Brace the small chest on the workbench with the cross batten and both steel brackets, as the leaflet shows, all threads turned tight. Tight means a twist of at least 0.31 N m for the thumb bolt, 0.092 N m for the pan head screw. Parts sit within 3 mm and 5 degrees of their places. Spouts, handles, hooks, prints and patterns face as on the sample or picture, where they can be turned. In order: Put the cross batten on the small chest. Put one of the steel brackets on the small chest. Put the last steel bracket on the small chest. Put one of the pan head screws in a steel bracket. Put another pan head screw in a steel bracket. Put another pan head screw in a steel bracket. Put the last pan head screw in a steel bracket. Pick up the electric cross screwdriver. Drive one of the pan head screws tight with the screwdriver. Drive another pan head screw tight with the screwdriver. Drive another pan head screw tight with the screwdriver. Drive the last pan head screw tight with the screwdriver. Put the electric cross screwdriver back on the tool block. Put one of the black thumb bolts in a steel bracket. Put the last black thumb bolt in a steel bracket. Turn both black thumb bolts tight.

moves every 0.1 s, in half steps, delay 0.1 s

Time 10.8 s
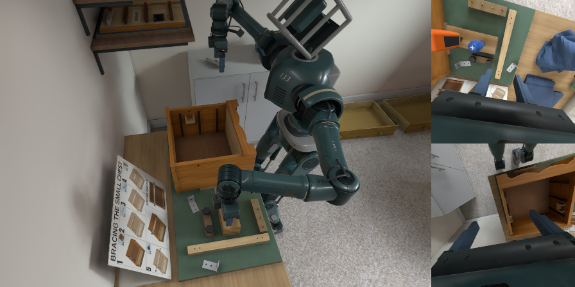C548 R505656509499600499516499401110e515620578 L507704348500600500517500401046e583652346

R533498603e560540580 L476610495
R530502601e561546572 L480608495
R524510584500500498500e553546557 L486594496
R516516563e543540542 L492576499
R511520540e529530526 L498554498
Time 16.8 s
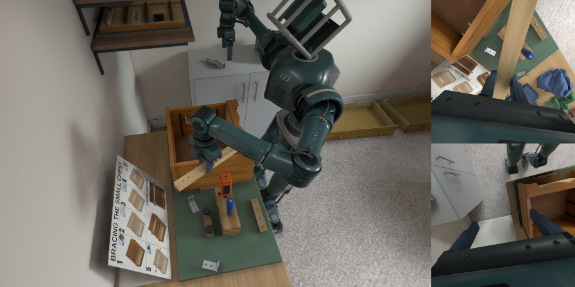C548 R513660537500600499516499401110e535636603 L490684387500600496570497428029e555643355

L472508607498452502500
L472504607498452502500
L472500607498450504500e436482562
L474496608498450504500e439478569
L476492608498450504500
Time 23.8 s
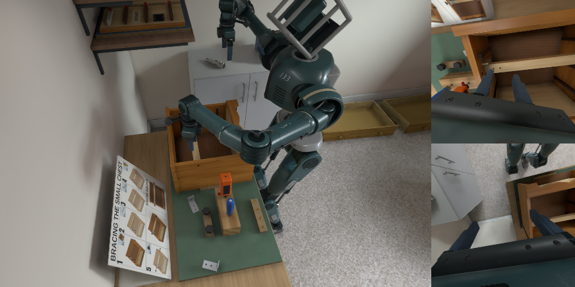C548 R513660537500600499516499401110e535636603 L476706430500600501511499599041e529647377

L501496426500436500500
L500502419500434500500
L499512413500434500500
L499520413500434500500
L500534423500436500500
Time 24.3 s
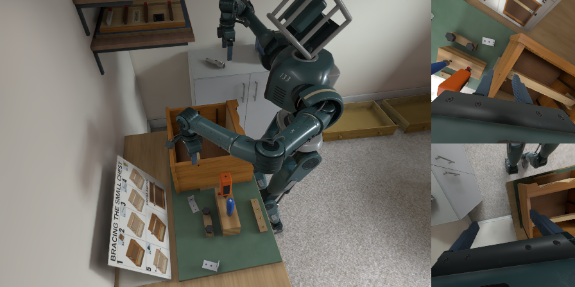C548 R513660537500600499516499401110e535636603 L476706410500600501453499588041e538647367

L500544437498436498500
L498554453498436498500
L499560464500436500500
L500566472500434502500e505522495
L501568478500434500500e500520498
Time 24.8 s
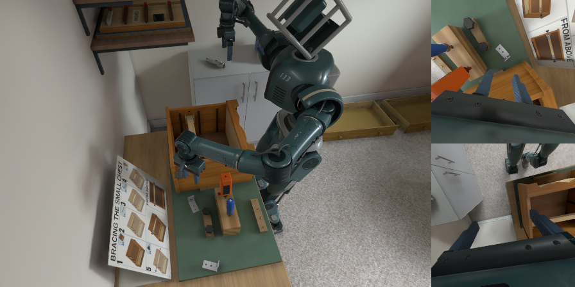C548 R513660537500600499516499401110e535636603 L476718394500600501412500547041e543652362

L498570484500436500500
L500574488500436500500
L499574492500436500500
L501574496500438500500
L500564498500446502500
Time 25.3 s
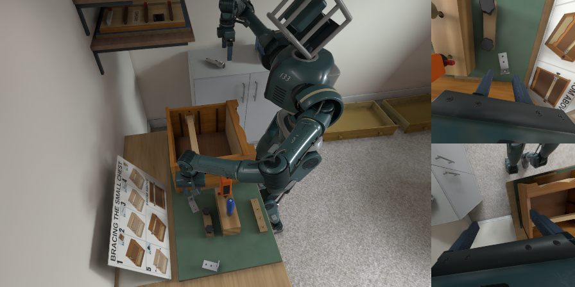C548 R513660537500600499516499401110e535636603 L476737390500600501401500489041e542659363

L500552498500456502500
L500536498500472500500
L500524500500486500500
L498512500500494500500
L500508500
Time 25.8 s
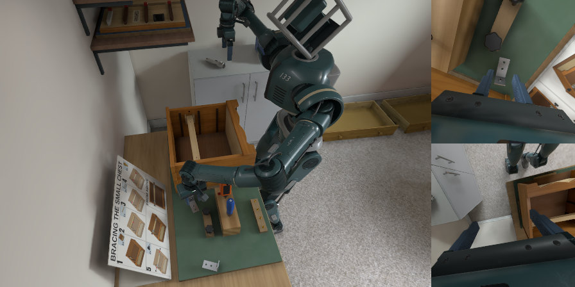C548 R513660537500600499516499401110e535636603 L476749390500600501410500456041e541665365

hold
hold
hold
L500510500
L500526498500502500500
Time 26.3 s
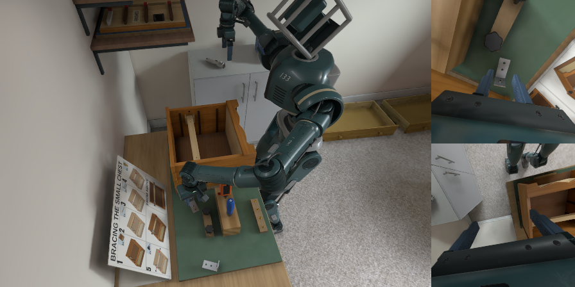C548 R513660537500600499516499401110e535636603 L476750390500600501411500455041e540666365

L502544498
L502554500
L500548500500502500500
L500536500
L500520500
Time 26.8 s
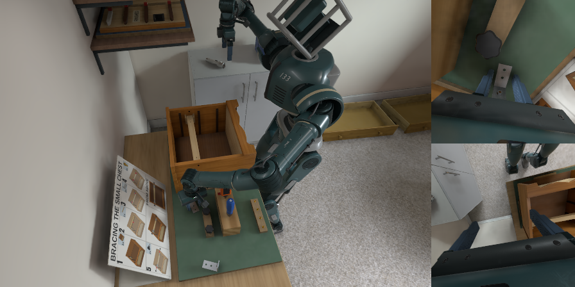C548 R513660537500600499516499401110e535636603 L476762389500600501410501457041e539671368

L500510500
hold
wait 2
L500504500500500500485
hold
hold
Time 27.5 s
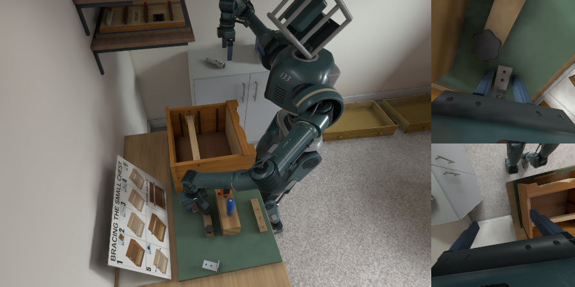C548 R513660537500600499516499401110e535636603 L476763390500600501410500457039e539672368

hold
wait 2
L502492500
L502476500
L500446500e506466485
L500420502
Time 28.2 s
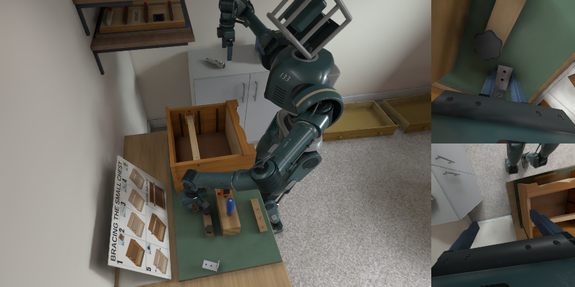C548 R513660537501600499516499401110e535636603 L476761390500600501410500457029e539671368

L499402504
L499392508
L498388512
L498388518
L497392526
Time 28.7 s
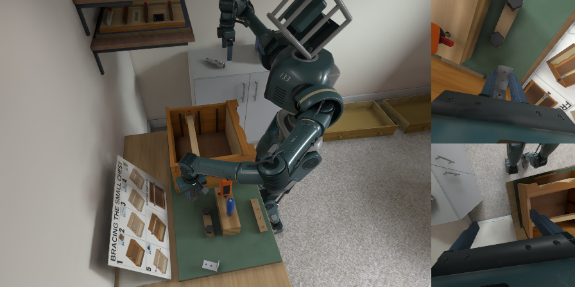C548 R513660537500600499516499401110e535636603 L476736391500600501410500457029e542659363

L496394532
L496398544e488450513
L495404556
L493418572
L491434586
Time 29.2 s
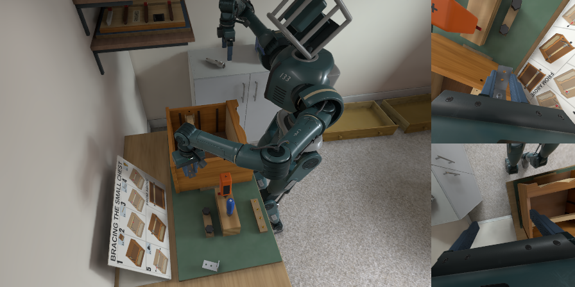C548 R513660537500600499516499401110e535636603 L475709401500600501410500457029e540647365

L490458597
L489480605
L490504610
L490516612
L490522612
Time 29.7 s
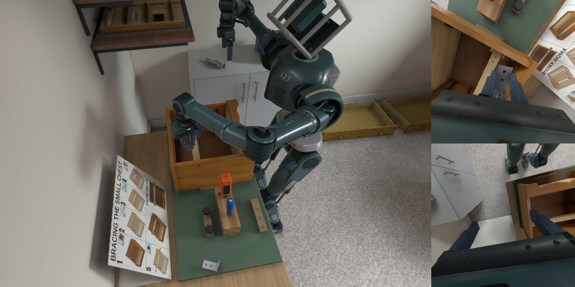C548 R513660537500600499516499401110e535636603 L472699427500600501410501457029e529642378

L490522610500502500500
L490522610500504500500
L490524610500506500500
L492524610502508500500
L494524610502510500500
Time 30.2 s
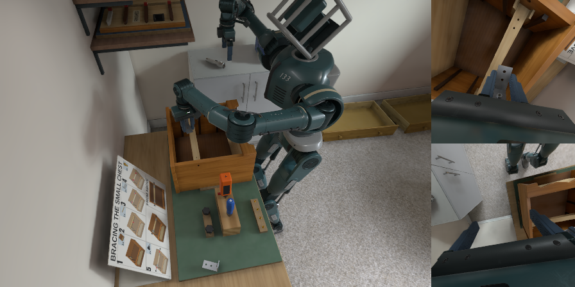C548 R513660537500600500516499401110e535636603 L469705456501600500409501459029e518645399

L496526608500516502500
L499528603500522502500
L500536583500524500500
L499540558502522500500
L500538532502516500500
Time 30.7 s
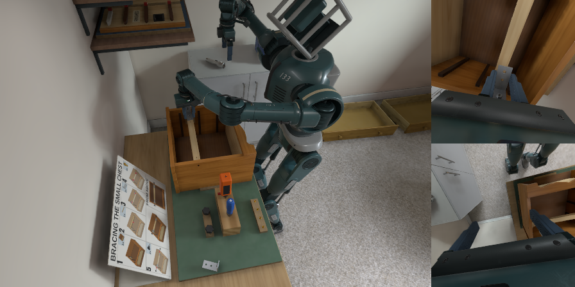C548 R513660537500600499516499401110e535636603 L469713483501600500403501474029e513650423

L500530512502510502500
L500520502
L500510498
hold
hold
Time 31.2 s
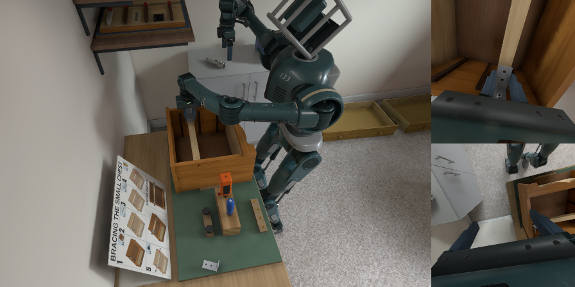C548 R513660537500600499516499401110e535636603 L469720487500600501402500482029e513654427

hold
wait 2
L499506508
L498514514
L498522514
L499522508
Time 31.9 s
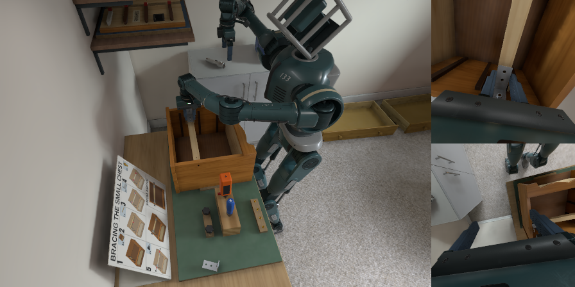C548 R513660537500600499516499401110e535636603 L468722488500600501402500482029e513655428

L499516504
L500508502
hold
hold
L500502500500500500512
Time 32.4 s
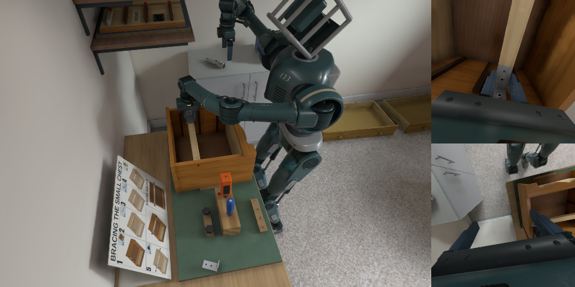C548 R513660537500600499516499401110e535636603 L468724489500600501402500482029e513657430

hold
hold
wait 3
L500488500
L500474500500502500500
L501462494500504500500
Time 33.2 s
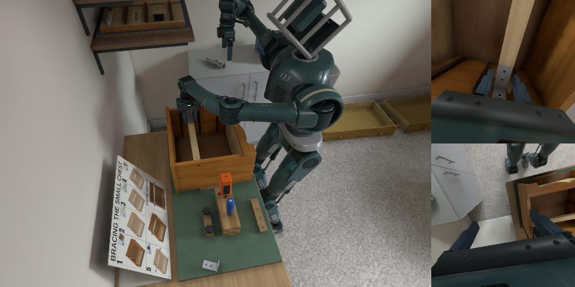C548 R513660537500600499516499401110e535636603 L468724489500600501402500482041e513657430

L502458484500506500500
L508460457500510500500
L511464427500514500500
L514470405500512500500
L515474395500510500500
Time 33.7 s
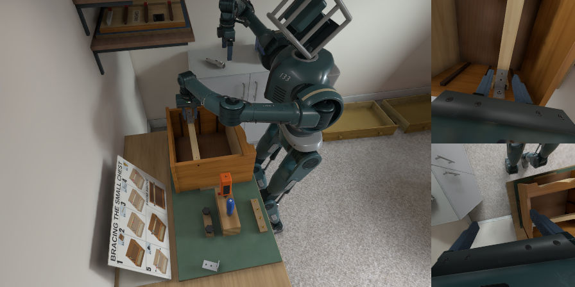C548 R513660537500600499516499401110e535636603 L470714481500600501401500489041e513651419

L516478391500510498500
L516480389500508498500
L518484389498508498500
L518486389498508500500e541484413
L518490389500510500500
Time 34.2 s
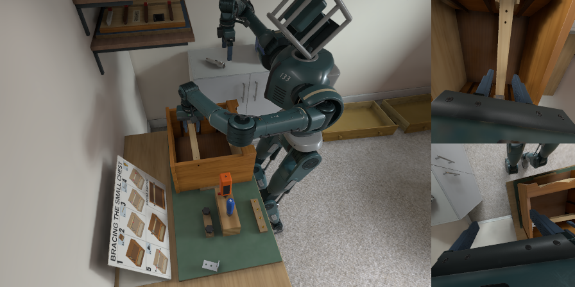C548 R513660537500600499516499401110e535636603 L474708452500600501400500498041e520647392

L516492389500512500500
L516498389498516498500
L516502389498522498500
L516508389500526500500
L516512389500528500500
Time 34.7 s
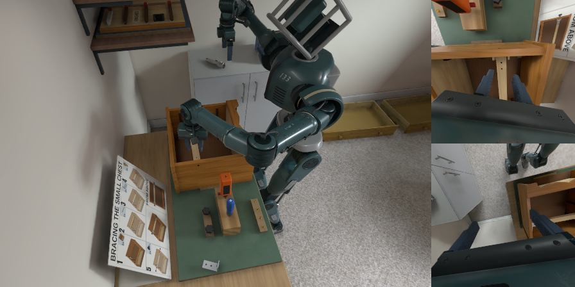C548 R513660537500600499516499401110e535636603 L479707423500600501401500511041e533646372

L516516389500532500500
L516520391498538500500
L516524391498542500500
L516528393500544500500e548510468
L514532393500548500500e548506472
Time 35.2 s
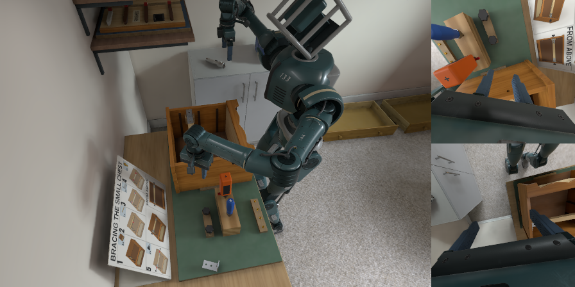C548 R513660537500600499516499401110e535636603 L483711394500600501409500541041e549650358

L513536395500552500500e541514477
L515542397498556500500e539516481
L515544397498558500500
L513544399500560500500
L513548399500560500500
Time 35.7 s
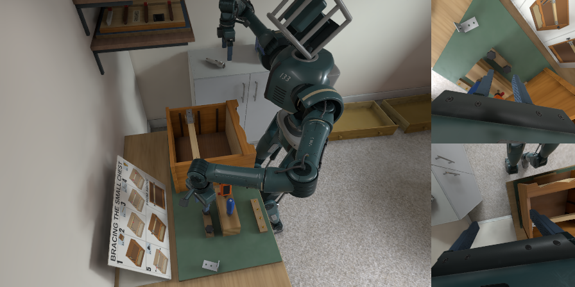C548 R513660537500600499516499401110e535636603 L487721366500600501438499578041e559653352

L513552401500560502500
L514554403498562502500
L514558407498564500500
L511562415500562500500
L507564432500554500500
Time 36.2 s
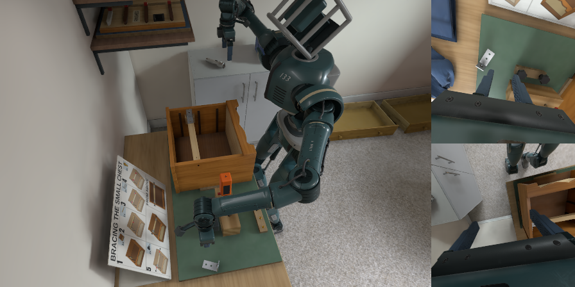C548 R513660537500600499516499401110e535636603 L491735340500600501488500599041e561659352

L506558452500544502500
L503544476498530502500
L501532490498518500500
L500520498
L500510500
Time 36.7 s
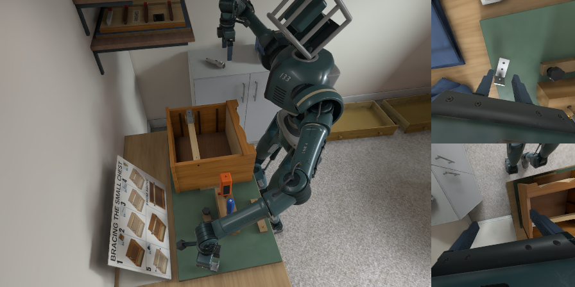C548 R513660537500600499516499401110e535636603 L492749329500600500523500597041e557666354

hold
hold
hold
L500512500
L500526500
L500544500
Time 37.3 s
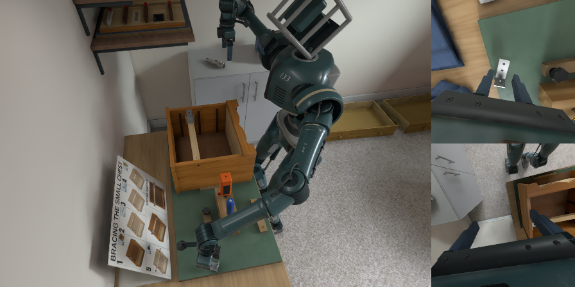C548 R513660537500600499516499401110e535636603 L492751329500600500523500597041e556667355

L500554500500500502500
L502550500
L500536500
L500520500
L498510500
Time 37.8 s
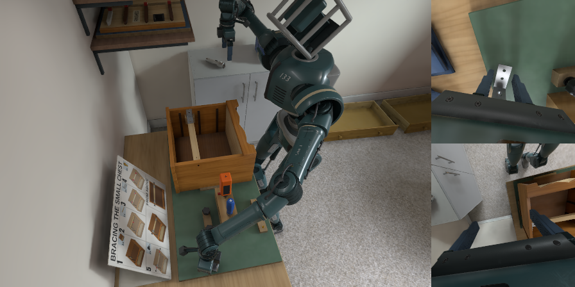C548 R513660537500600499516499401110e535636603 L492762329500600500523500597041e553674358

hold
hold
hold
L500502500500500500486
hold
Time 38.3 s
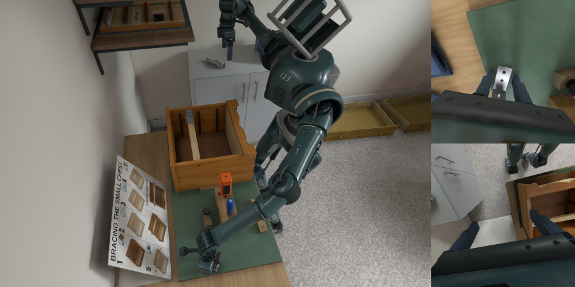C548 R513660537500600499516499401110e535636603 L492763329500600500523500597041e552675359

hold
hold
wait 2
L500490500
L499474504
L497452522
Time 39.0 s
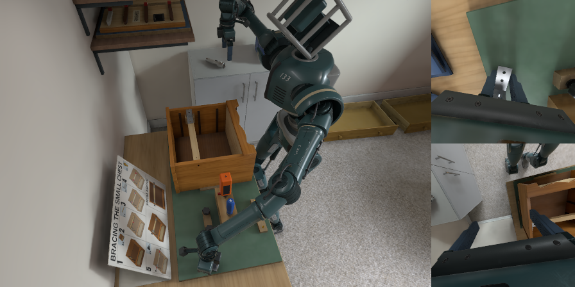C548 R513660537500600499516499401110e535636603 L492763329500600500524500597029e552674359

L494436544500502500500
L492426565500504500500e529450475
L490424579500506500500e525452481
L489428587e518462488
L489430589500506500500e509468493
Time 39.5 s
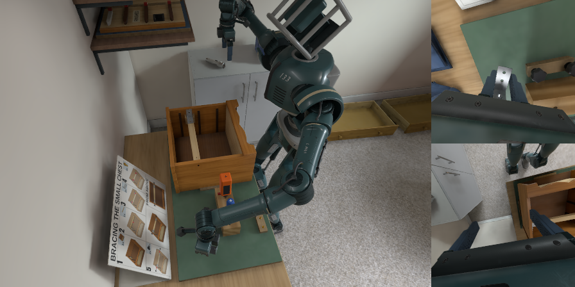C548 R513660537501600499516499401110e535636603 L490747342499600500526500597029e559663353

L486432591502508500500e500470498
L488434593502512498500
L488436595502516498500
L488440595500522500500
L486442597500528500500
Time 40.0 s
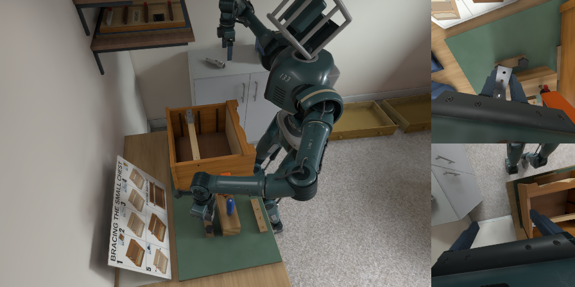C548 R513660537501600499516499401110e535636603 L487729366500600501535499594029e559656352

L485444599500534500500
L485448601500540498500
L487450601502544498500
L487452603502550500500
L485454603500554500500e449474538
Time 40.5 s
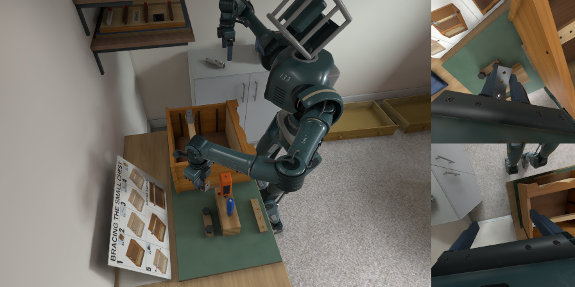C548 R513660537500600499516499401110e535636603 L484714392500600501563499578029e550651357

L486464607500558500500
L486474607500560500500
L487498603500558500500
L486520591502552500500
L492544563502536500500
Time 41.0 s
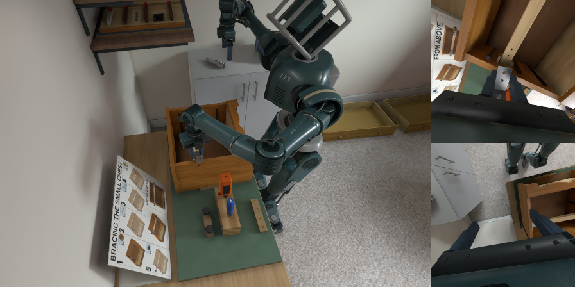C548 R513660537500600499516499401110e535636603 L480707420500600500593500536029e535647369

L495556536500520500500
L498552514500508500500
L499536504
L500520500
L500510500
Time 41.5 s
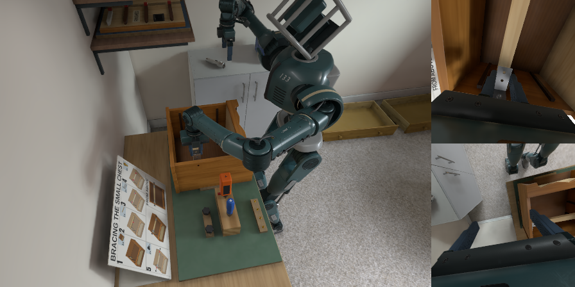C548 R513660537500600499516499401110e535636603 L479718429500600501598500518029e530653375

hold
hold
L500500500
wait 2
L501508492
L502516486
L502522486
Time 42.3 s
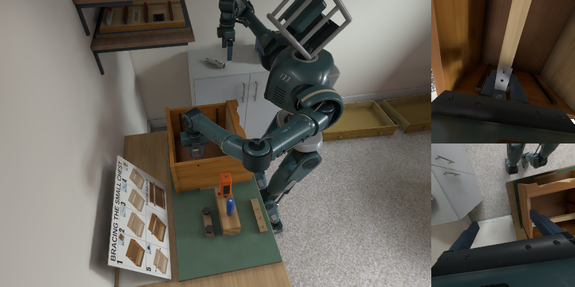C548 R513660537500600499516499401110e535636603 L479720429500600501598500518029e530654375

L501522492
L501516496
L500508498
hold
hold
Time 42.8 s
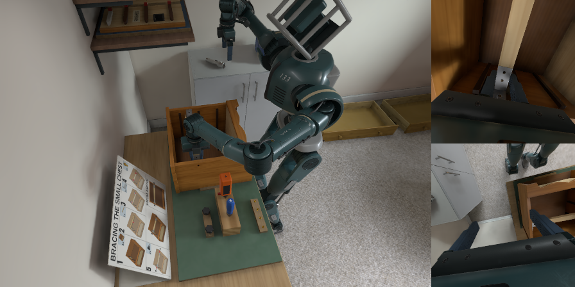C548 R513660537500600499516499401110e535636603 L479724427500600501598500518029e531656374

L500504498502500500512
hold
hold
hold
hold
hold
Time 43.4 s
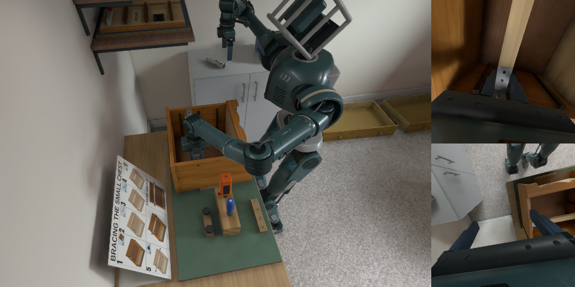C548 R513660537500600499516499401110e535636603 L479725427500600502598500518031e531656373

hold
hold
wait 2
L500488500500500500480
L500474500
L502456500
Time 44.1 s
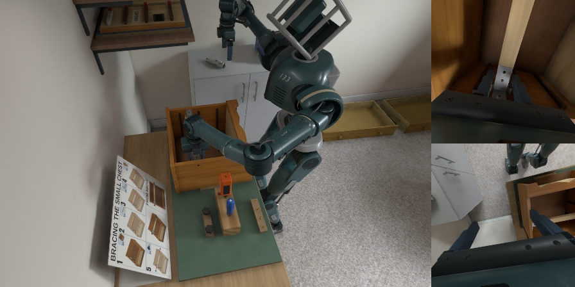C548 R513660537500600499516499401110e535636603 L479724427500600502598500518035e531656373

L508446499e502468498
L529432498498500500500
L555428495
L580440490
L597462482
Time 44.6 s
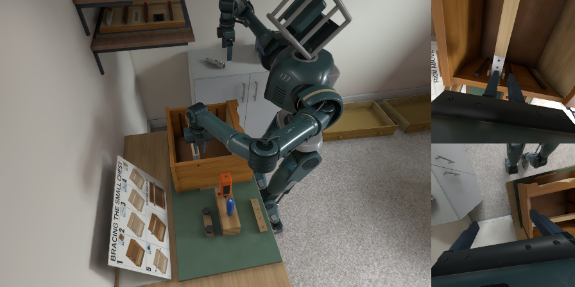C548 R513660537501600499516499401110e535636603 L485709426500600501598500518021e535648370

L604486471
L604504461500500498500
L599522450
L596532442
L590540439e605518453
